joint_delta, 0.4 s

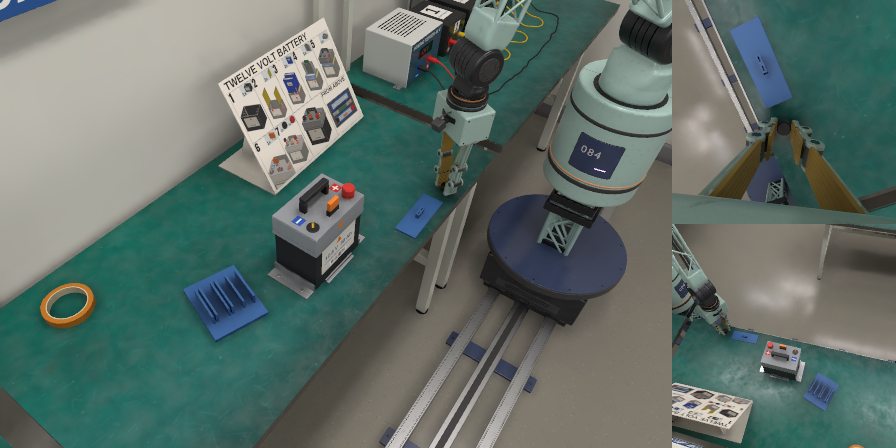R joints 27 38 127 0 15 3, 565 -269 32, 0 0 -100, -50 -87 0, 27. Torso joints 56. Base. Camera 1580 75 932, -58 -38 -72, -58 81 3

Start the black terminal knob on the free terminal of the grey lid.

R493444458491590394495 B500500500
